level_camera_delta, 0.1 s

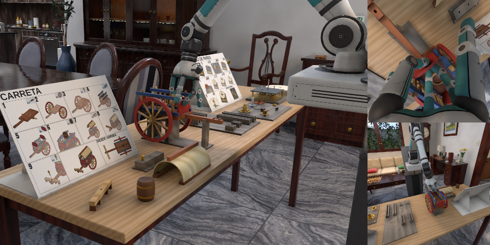R 3 309 1393, -13 97 -21, -86 -1 50, 9, tips 0 -12 147, 94 -30 144, 7 11 146, -7 11 147, -89 -29 145. Base. Camera 1276, 1 27 96, 100 -3 0

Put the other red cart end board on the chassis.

R500499500500500500505t500497499i504498497m501501500r499501500l496499498 B500500500
